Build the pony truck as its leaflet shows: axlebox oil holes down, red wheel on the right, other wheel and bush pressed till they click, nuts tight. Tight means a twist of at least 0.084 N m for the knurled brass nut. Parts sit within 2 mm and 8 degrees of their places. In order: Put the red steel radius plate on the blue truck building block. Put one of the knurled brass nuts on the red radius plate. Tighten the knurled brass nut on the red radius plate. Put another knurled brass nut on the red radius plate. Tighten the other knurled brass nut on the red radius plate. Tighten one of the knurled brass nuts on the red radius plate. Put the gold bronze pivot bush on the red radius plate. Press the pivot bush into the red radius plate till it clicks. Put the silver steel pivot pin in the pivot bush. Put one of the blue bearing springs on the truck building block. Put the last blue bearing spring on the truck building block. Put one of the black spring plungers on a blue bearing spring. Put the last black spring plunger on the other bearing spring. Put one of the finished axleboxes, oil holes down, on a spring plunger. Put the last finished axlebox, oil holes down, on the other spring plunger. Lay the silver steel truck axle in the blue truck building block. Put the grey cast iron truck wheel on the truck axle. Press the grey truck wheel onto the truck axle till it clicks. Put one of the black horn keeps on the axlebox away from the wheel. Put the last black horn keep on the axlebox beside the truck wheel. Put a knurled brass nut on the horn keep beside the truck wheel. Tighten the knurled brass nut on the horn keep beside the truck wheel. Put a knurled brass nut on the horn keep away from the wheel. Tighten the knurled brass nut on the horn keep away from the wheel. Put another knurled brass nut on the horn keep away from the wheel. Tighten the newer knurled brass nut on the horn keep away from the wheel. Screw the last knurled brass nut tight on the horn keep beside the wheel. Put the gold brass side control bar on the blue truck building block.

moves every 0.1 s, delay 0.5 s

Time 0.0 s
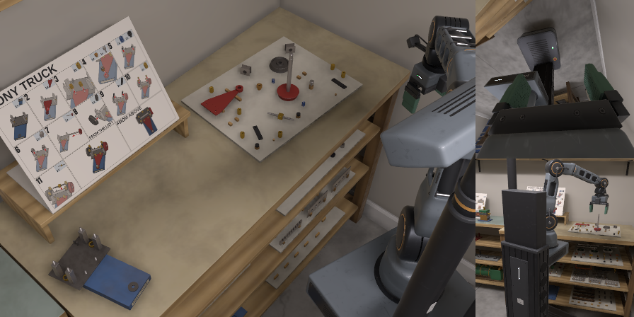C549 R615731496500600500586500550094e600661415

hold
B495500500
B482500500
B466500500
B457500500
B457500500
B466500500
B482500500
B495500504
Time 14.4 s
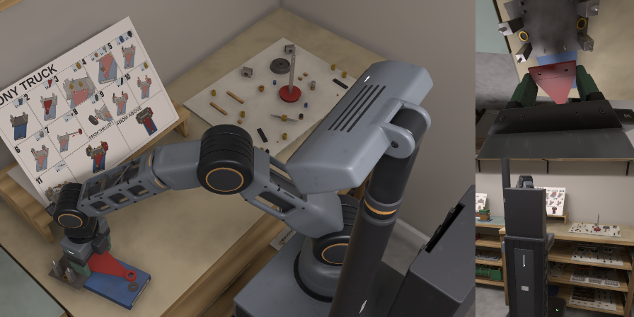C549 R420772413500600500544500590068e496684410

R500520500
R500515500
R501510500
R500504500
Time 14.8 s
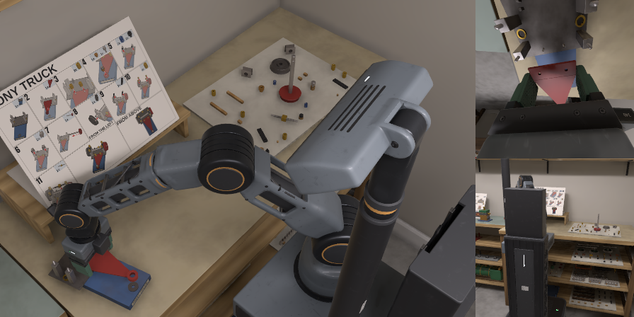C549 R421774413500600500544500590068e496684410

hold
hold
hold
hold
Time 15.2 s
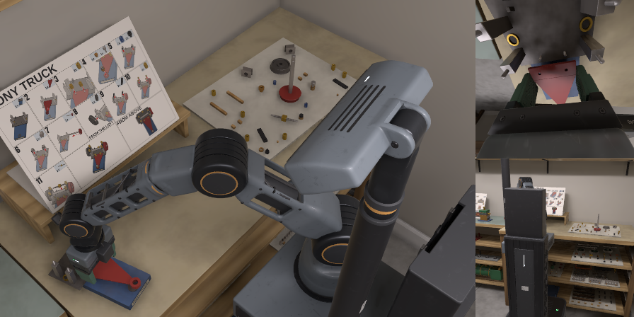C549 R421782413500600500544500590068e493688410

R499500501
R498501502
R496502503499500499500
R494503503499500498500
R495504503
R497504502
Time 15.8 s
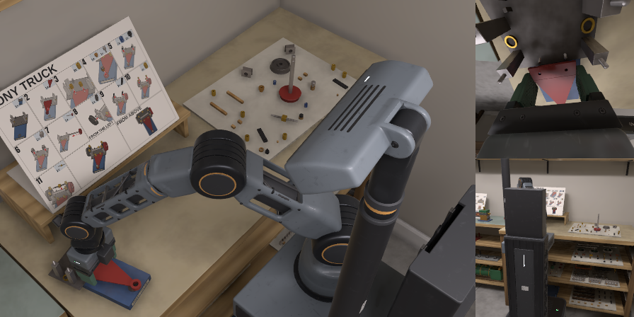C549 R421783413500600500544500590068e493688410

R499504501
R499503500
R500503500
R500501500
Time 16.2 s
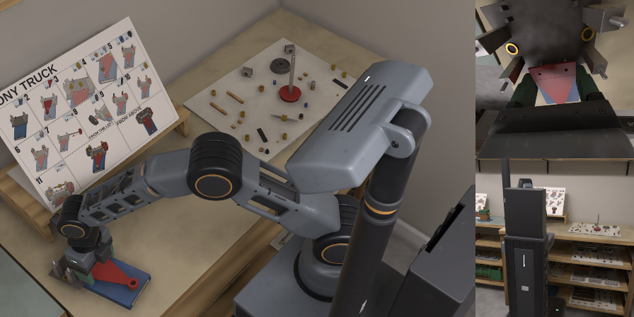C549 R419784414502600499544500590068e491690410

hold
R500500500
hold
hold
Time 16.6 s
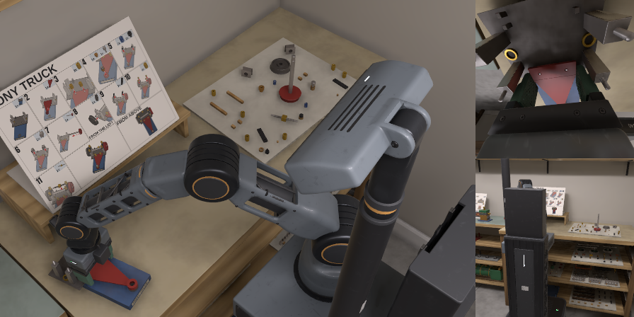C549 R418786414502600499544500590068e490692411

R500500500
R500501500
R500502500
R500503499
hold
R500502500
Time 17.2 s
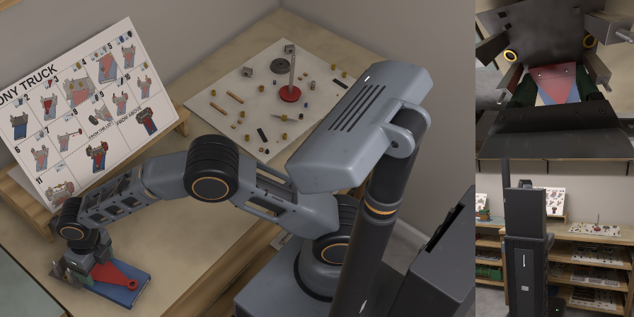C549 R418787414502600499544500590068e489692411

hold
hold
R500501500500499500510
R500501500500499500509
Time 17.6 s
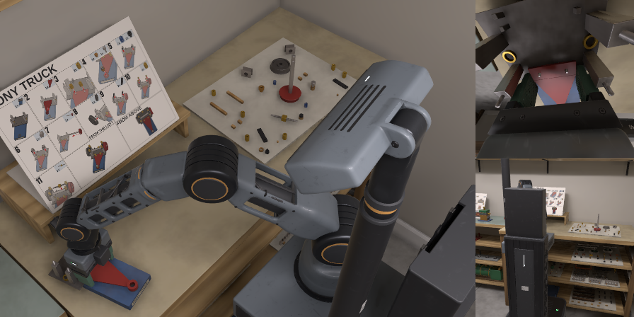C549 R418788414502600499544500590068e489693411

R500501500500500500500
hold
hold
hold
hold
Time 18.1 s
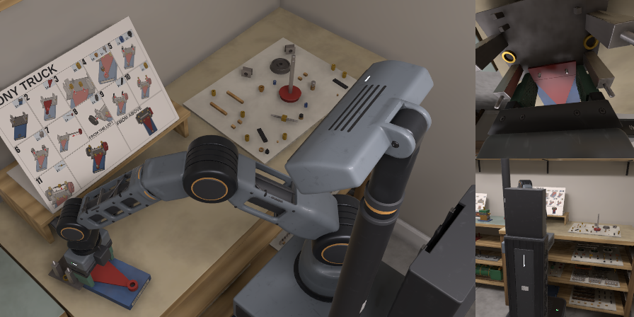C549 R418788414502600499544500590068e489693411

hold
R500497500
R500491500
R500480500
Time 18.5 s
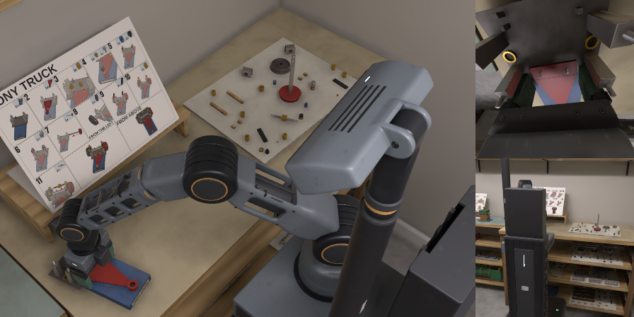C549 R418788414502600499544500590076e489693411

R501472500
R502467502
R504467507500499500500
R511473518500496500500
R519482530501492500460
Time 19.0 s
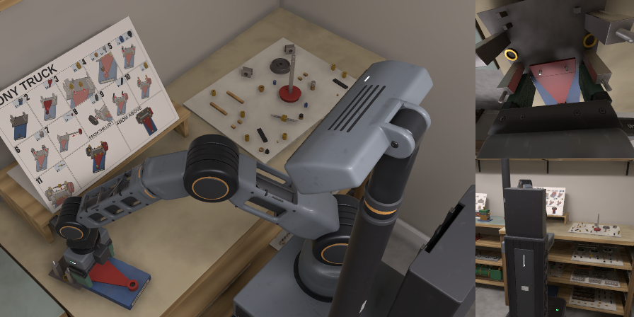C549 R418786414502600499544500590077e489692411

R527491542501486500460
R533497550502481499460
R536500555502477499500
R537501556503476499460
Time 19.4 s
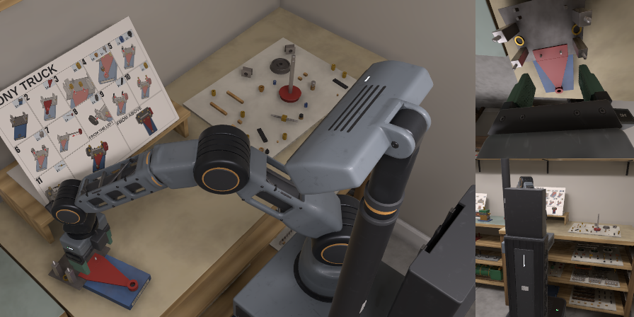C549 R420772416502600499543500590077e494686411

R537502557503475499467
R536503557503475498500
R536504557503475498500
R536504557502475498500
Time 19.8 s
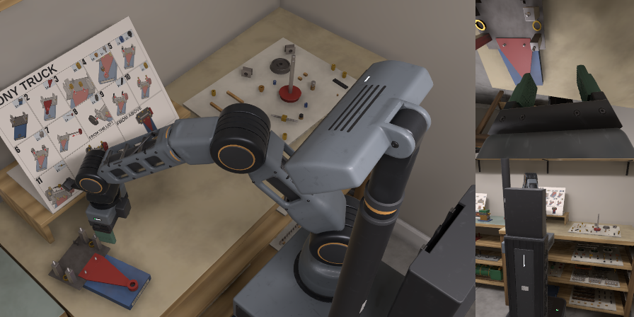C549 R432769434502600501522498598066e502679417

R537504557502475498500
R537505557503475497500
R536505557503475497500
R536506556503475497500
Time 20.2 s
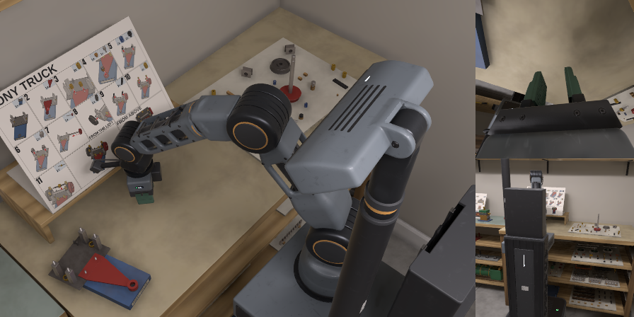C549 R445769455502600505490495599034e511675425

R536507557503475497500
R536507557503475496500
R535507558503475496500
R535508558503475496500
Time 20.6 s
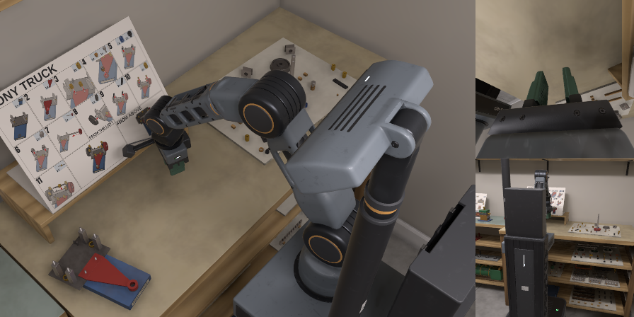C549 R463771482503599510451493587028e517674433

R535509558502475496500
R534510557502475495500
R532511555503479496500
R529512551503484497500
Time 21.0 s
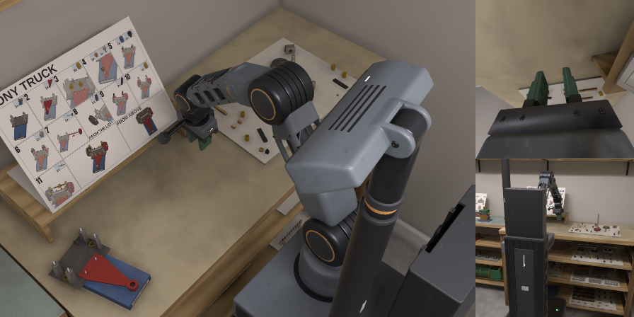C549 R479774505503599514423494563028e521676443

R523513543502490498500
R517513534501495499500
R510510522
R505507513
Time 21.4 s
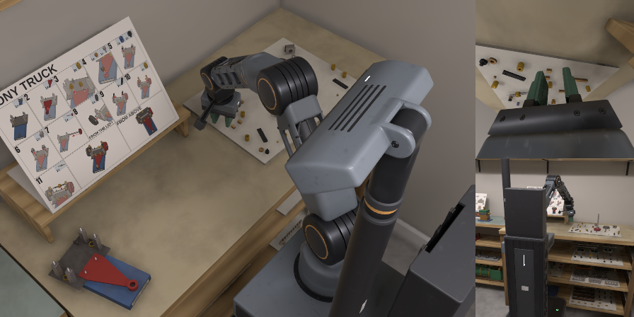C549 R493778529504598517405498532028e525682455

R501503506
hold
hold
hold
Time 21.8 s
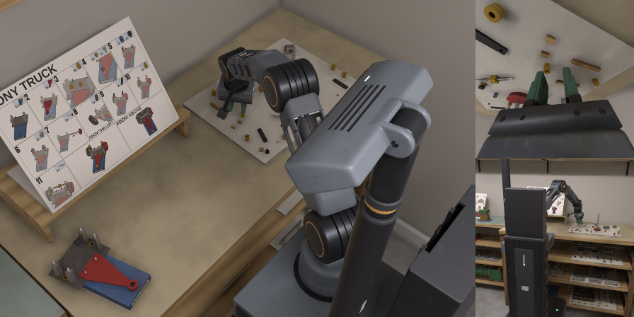C549 R503783545504598519402500519028e528691466

hold
R501499499
R502498497
R503498495
R504499493
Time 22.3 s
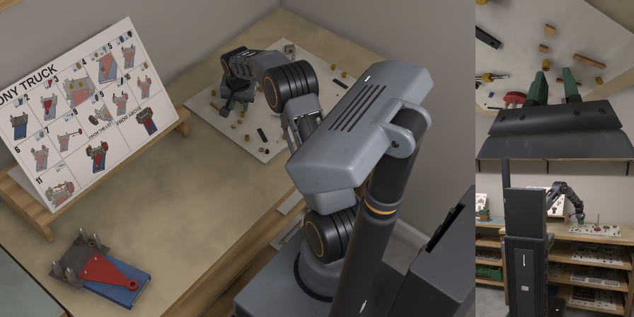C549 R503784548504598520402500519028e528694468

R504502493
R503503495
hold
hold
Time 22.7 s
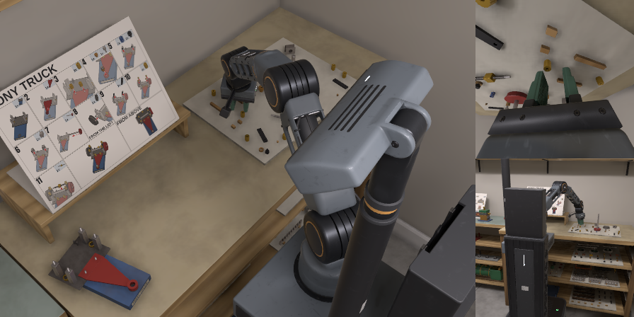C549 R504784547504598520402500519028e529694468

hold
hold
hold
R501503499
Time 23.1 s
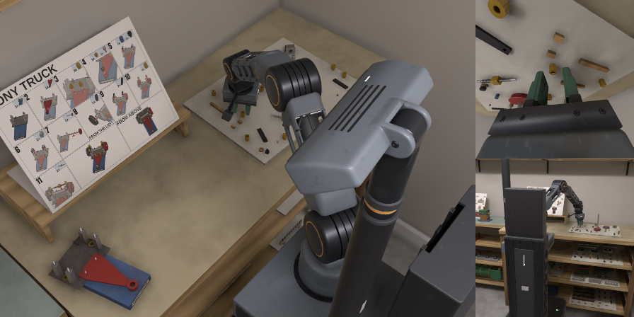C549 R505784544504598520402500519028e529692467

R501506499
R501510499
R501511499
R500509499
R500506500
R500503500
hold
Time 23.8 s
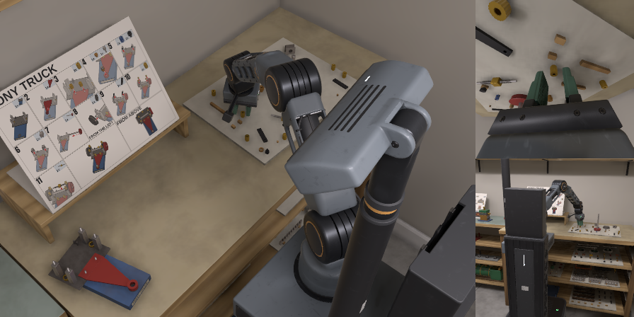C549 R506785544504598520402500519028e529692467

R500500500500500499496
hold
hold
hold
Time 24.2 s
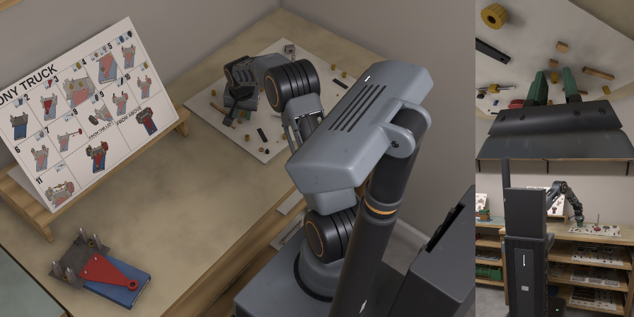C549 R506789544504598520402500519028e529693468

R500499500500500500496
R500500500500500500496
R500500500500500500496
R500500500500500500496
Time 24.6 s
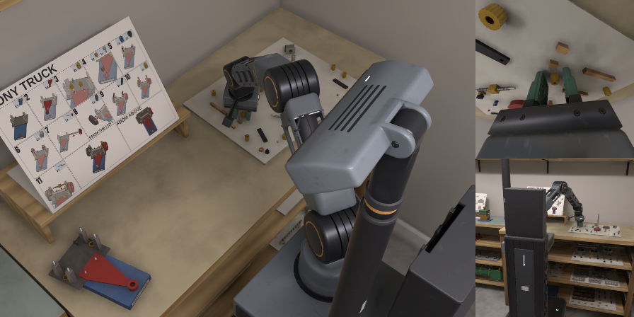C549 R506790544504598520402501520028e529694468

R500500500500500500496
R500500500500500500496
R500500500500500500496
R500500500500500500497
